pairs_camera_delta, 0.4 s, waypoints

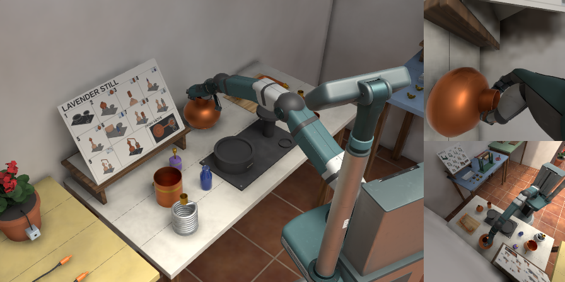R -45 -181 1935, 15 18 97, -97 -15 17, 50, tips 15 12 125, 21 77 125, 4 77 125. Base. Camera 1264, 0 -75 -66

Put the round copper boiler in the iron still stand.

position x=+12 y=-10 z=-42 rotation rx=+0.0 ry=-0.1 rz=-0.2 grip=-15 thumb thumb_x=+3 thumb_y=+37 thumb_z=-9 index index_x=-1 index_y=-25 index_z=-6 middle middle_x=+0 middle_y=-14 middle_z=-3 | base forward=+0 left=+0 turn_left=+0.0
